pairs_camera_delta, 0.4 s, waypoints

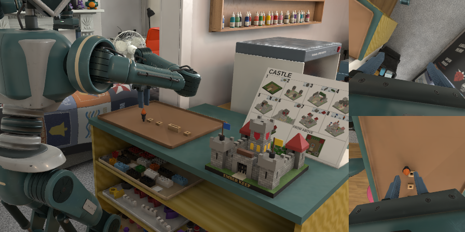R -131 -53 1457, -2 94 33, 47 -28 84, 34. L -498 -334 1582, -2 94 33, -93 -14 35, 110. Base. Camera 1322, 2 -94 -33

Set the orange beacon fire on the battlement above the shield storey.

R: position x=-2 y=+41 z=+14 rotation rx=-0.2 ry=-2.0 rz=-0.3 | base forward=+0 left=+0 turn_left=+0.0
